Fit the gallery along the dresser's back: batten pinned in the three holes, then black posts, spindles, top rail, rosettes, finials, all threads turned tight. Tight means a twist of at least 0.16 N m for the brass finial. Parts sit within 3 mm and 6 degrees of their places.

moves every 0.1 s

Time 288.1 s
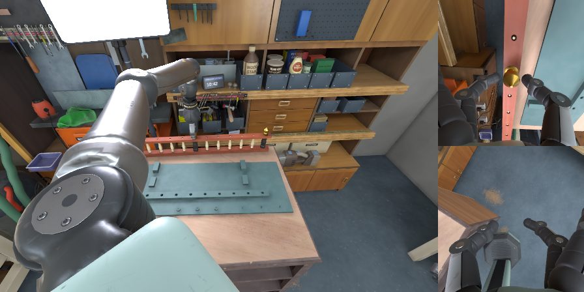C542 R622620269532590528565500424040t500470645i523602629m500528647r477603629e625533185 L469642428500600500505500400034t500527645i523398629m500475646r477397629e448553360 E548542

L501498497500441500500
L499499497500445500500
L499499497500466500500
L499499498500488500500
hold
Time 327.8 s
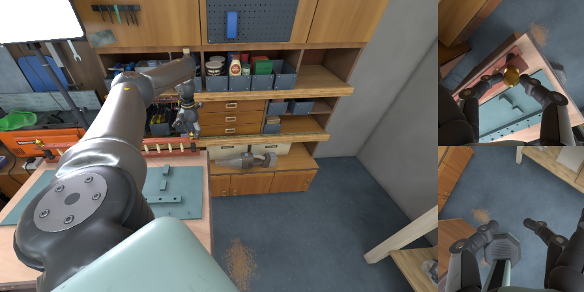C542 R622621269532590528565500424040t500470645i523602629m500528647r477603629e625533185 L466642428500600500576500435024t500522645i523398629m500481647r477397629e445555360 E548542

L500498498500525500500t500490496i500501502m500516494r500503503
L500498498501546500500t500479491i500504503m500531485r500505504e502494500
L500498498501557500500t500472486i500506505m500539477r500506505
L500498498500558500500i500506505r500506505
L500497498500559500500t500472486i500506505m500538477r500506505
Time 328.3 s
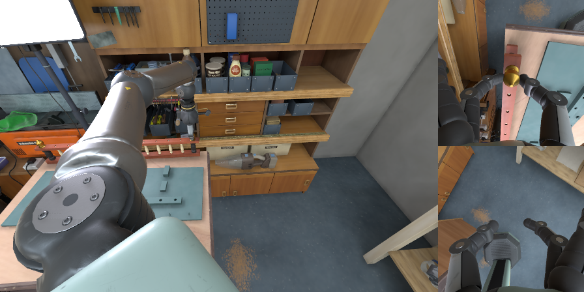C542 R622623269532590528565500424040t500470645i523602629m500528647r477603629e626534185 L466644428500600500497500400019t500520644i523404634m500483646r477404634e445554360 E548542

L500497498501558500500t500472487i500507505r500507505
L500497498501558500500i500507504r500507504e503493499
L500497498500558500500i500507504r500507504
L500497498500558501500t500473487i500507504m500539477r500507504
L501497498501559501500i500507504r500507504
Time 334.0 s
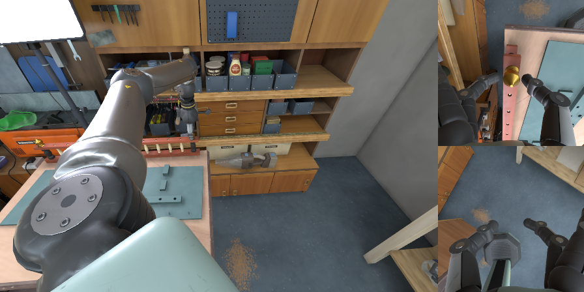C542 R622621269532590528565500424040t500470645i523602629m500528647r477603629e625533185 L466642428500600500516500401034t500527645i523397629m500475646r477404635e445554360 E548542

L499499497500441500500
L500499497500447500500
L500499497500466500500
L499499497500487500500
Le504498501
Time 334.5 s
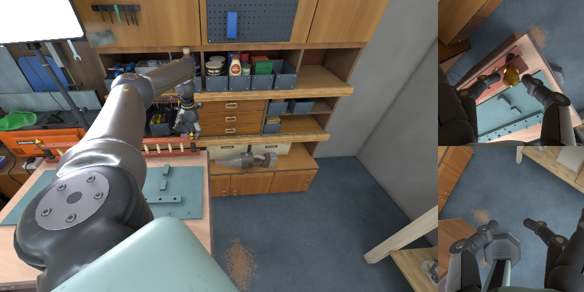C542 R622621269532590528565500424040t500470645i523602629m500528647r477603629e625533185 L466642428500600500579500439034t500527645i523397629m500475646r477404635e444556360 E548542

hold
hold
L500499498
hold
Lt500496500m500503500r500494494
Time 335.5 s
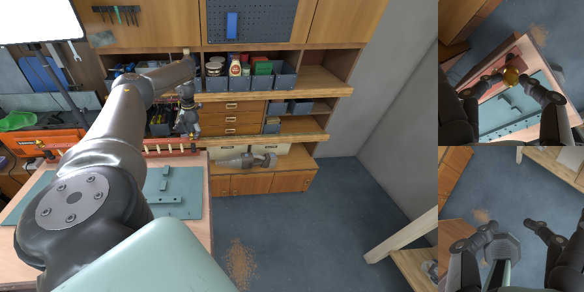C542 R622622269532590528565500424040t500470645i523602629m500528647r477603629e625533185 L466643428500600500578500438024t500521645i523397629m500480647r477402633e445556360 E548542

L500499498500514500500t500489496i500501501m500515494r500496497
L500499498501538500500t500477490i500504504m500529485r500499499
L500498499501554500500t500470485i500507506m500539476r500503502
L500497499501560500500i500507506r500506505
L500497498500559500500t500471486i500507505m500539477r500506505e506493502
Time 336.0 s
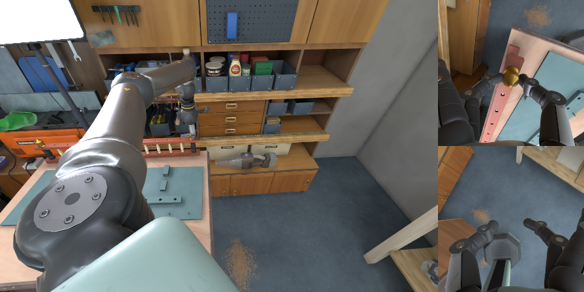C542 R622622269532590528565500424040t500470645i523602629m500528647r477603629e625533185 L466643428500600500519500402019t500519644i523403634m500482646r477404635e445555360 E548542

L500497498500560500500i500507505r500507505
L500496499501552500500i500506504
L501497498501539500500t500472486i500507504
L501497498500531500500i500506504r500504502
L501496498500528500500i500506503r500505503
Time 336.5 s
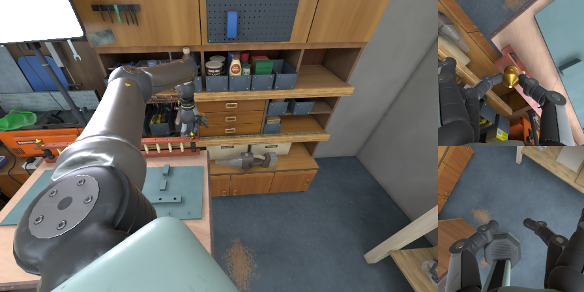C542 R622621269532590528565500424040t500470645i523602629m500528647r477603629e626533185 L466643428501600499437500422019t500519644i523413641m500482646r477412640e445552360 E548542

L501496498501527500500
L501497497501527500500r500505502
L501496498500528500500i500504502r500503501
L501496498500528500500i500504502r500503501e507494502
L501496498501528501500i500504502m500539476r500504502
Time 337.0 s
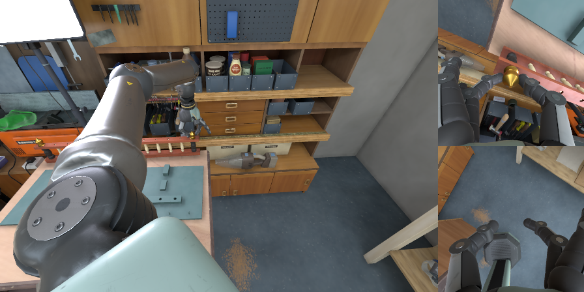C542 R622621269532590528565500424040t500470645i523602629m500528647r477603629e626533185 L466643428501600499407500464019t500519644i523420644m500482646r477418643e445550360 E548542

L501496498501527501500
L500496498500527500500
L501496497500527500500
L501496497501527500500
L501497498501528500500
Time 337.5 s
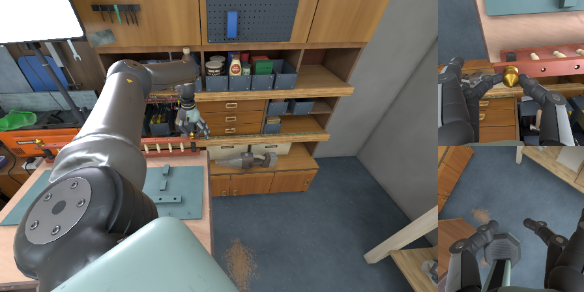C542 R622621269532590528565500424040t500470645i523602629m500528647r477603629e626533185 L466643427501600500401501515019t500519644i523421645m500482646r477422645e445548359 E548542

L501496498500528500500
L501496498500528501500e507503502
L501497498501527501500e504505501
L501497497501527500500
L500496497500527500500
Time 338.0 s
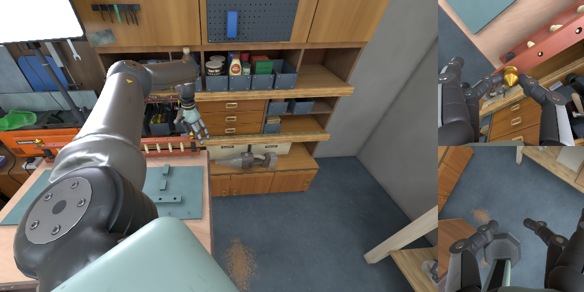C542 R622621269532590528565500424040t500470645i523602629m500528647r477603629e625533185 L466643427501600500422501562019t500519644i523422645m500482646r477422645e445548359 E548542

L500496498500527500500
L501496498501527501500
L501497498501527501500
L500497498501528500500e503504501
L500496498501528500500
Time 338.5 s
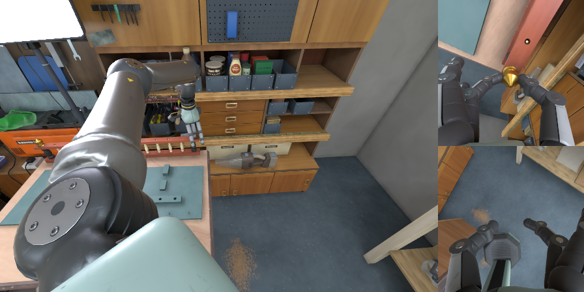C542 R622621269532590528565500424040t500470645i523602629m500528647r477603629e625533185 L466643427500600500463501593019t500519644i523422645m500482646r477422645e445548360 E548542

L500497498500527500500
L500497498500527500500
L500496498501528500500e503501500
L500496497501527500500e501503500
L500496497501527500500
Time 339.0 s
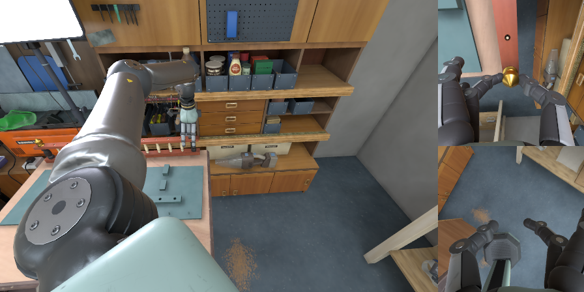C542 R622621269532590528565500424040t500470645i523602629m500528647r477603629e625533185 L466642427500600499513501599019t500519644i523422645m500482646r477422645e445548359 E548542

L500497498501528500500
L500497498501528500500
L500497498501527500500
L500497498501527500500e503503501
L500496498501527500500
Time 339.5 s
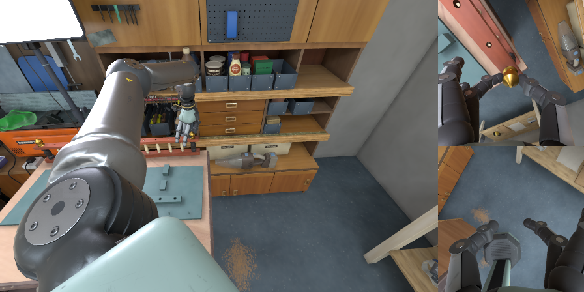C542 R622621269532590528565500424040t500470645i523602629m500528647r477603629e625533185 L466643427500600500561500579019t500519644i523422645m500482646r477422645e445548360 E548542

L499497498500528500500
L499497498500528500500
L500497498501527500500e503501500
L500497497501527500500
L499496497501527500500e502502500
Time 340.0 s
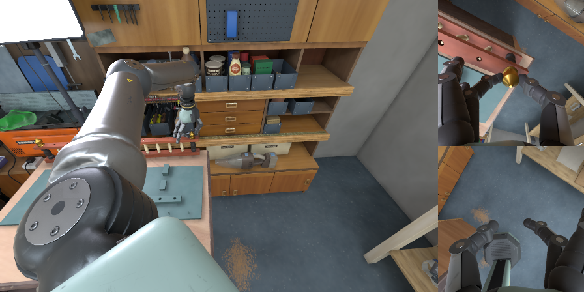C542 R622621269532590528565500424040t500470645i523602629m500528647r477603629e625533185 L466643427500600499592500539019t500519644i523422645m500482646r477422645e445547359 E548542

L499495498501528500500e505501500
L499497498500528500500
L499497498500527500500
L499496498501523500500
L499497498501517500500
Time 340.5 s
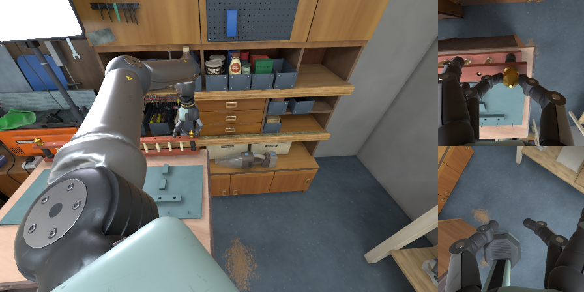C542 R622619269532590528565500424040t500470645i523602629m500528647r477603629e625532184 L466641427500600500600500490019t500519644i523422645m500482646r477422645e445546359 E548542

L499498497500494500500
hold
hold
hold
hold
L499497498500508500500
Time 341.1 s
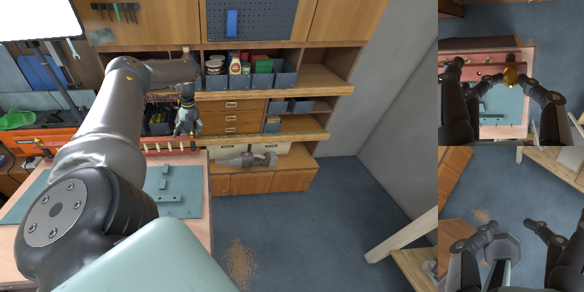C542 R622619269532590528565500424040t500470645i523602629m500528647r477603629e625532185 L466642427500600499600500495019t500519644i523422645m500482646r477422645e445546359 E548542

L499497498500515500500e504504502
L500497498500511500500
hold
hold
hold
Lt500479491m500532484
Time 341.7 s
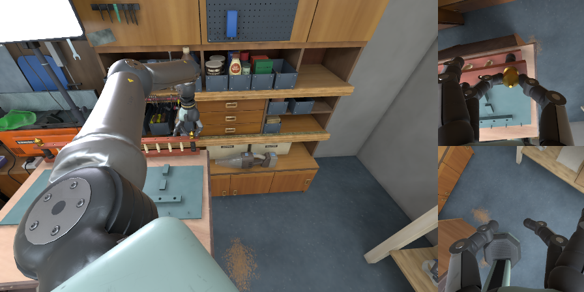C542 R622620269532590528565500424040t500470645i523602629m500528647r477603629e625532185 L466642427500600499598500482019t500519644i523422645m500482646r477422645e445548360 E548542

L499497497500500500500t500493498m500512496
L499497497500499500500t500501500m500500501
L500496498501498500500m500499500
L500490498501494499500t500500499
L500482497501490499500m500500499
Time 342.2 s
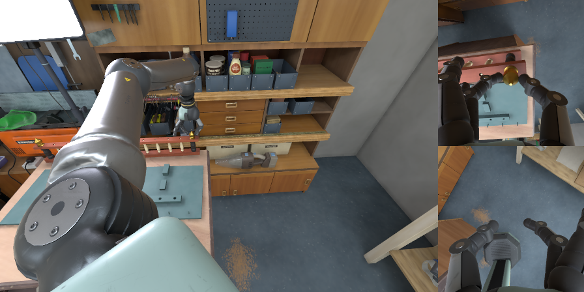C542 R622620269532590528565500424040t500470645i523602629m500528647r477603629e625532185 L466640427500600500599500489024t500521645i523422645m500480647r477422645e444547359 E548542

L499473491502487500500t500502499m500498499
L500468484506485500500t500507500i500492496m500494500r500492496
L500476475510486500500t500510500i500486492m500490500r500486492
L500487469513489500500t500512501i500485491m500488501r500483490
L501493467515490500500t500513500i500487491m500488500r500487491
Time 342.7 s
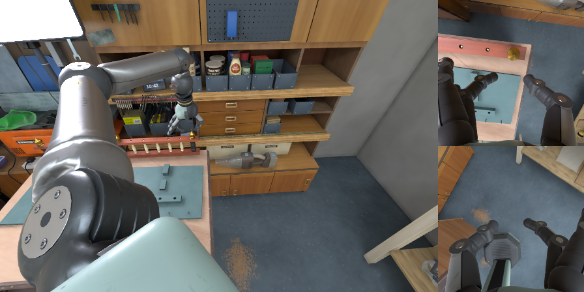C542 R622620269532590528565500424040t500470645i523602629m500528647r477603629e625532185 L467629417499599517599499512044t500531645i523408637m500469647r477406636e423547352 E548542

L503495472513492500500t500510500i500489492m500491500r500490492
L504497477510494499500i500492494r500496496
L503498480509495499500i500495496r500494495
L502499480509495499500
L502499479509494498500i500499499r500494495
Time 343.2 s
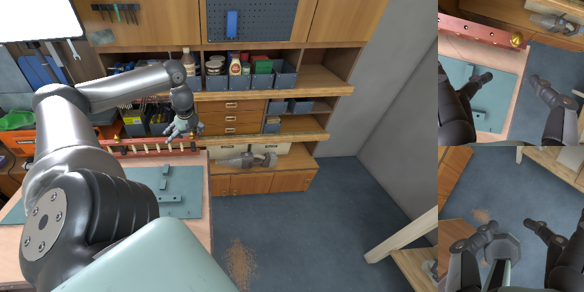C542 R622620269532591528565500424040t500470645i523602629m500528647r477603629e625532185 L468628406497593537597493523059t500539644i523398630m500463646r477400631e409556344 E548542

L502498474511492497500
L502497466515490496500e485507488
Re499501501 L503497466516488495500e488497490
L502498473512487493500i500498498e493492496
L503498482508490493500e497494498
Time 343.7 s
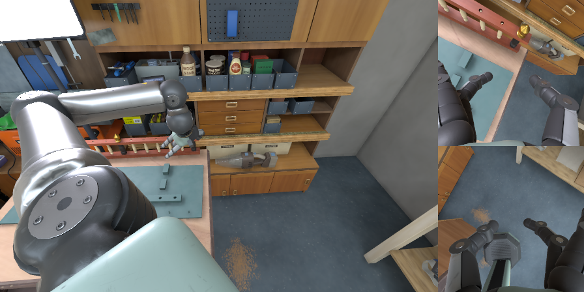C542 R622619269532590528565500424040t500470645i523602629m500528647r477603629e625532186 L469625393496582557589477539059t500539644i523399631m500462646r477398629e403557338 E548542

L501499493503495497500
hold
L500499499500500500500
hold
hold
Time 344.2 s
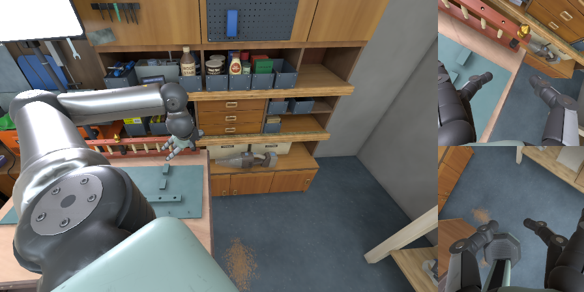C542 R622619269532590528565500424040t500470645i523602629m500528647r477603629e625532185 L469625392496581558588475541059t500539644i523399631m500462646r477397629e402556338 E548542

hold
R500499498
L499501499
hold
L499500499
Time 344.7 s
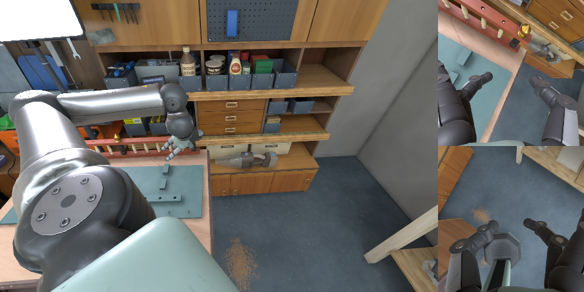C542 R622619269532590528565500424040t500470645i523602629m500528647r477603629e625532185 L469626392496581558588475541059t500539644i523399631m500462646r477397629e402556338 E548542

hold
hold
L500499498
hold
hold
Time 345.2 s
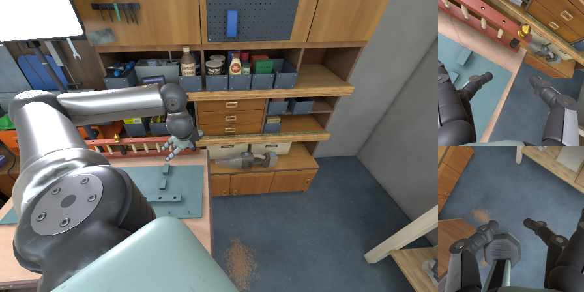C542 R622619269532590528565500424040t500470645i523602629m500528647r477603629e625532185 L469626392496581558588475541059t500539644i523399631m500462646r477397629e402556338 E548542

hold
hold
hold
hold
hold
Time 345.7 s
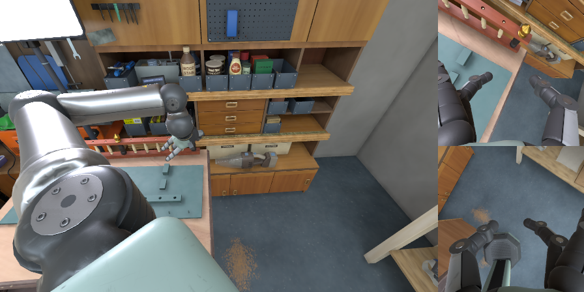C542 R622619269532590528565500424040t500470645i523602629m500528647r477603629e625532185 L469626392496581558588475541059t500539644i523399631m500462646r477397629e402556338 E548542

done
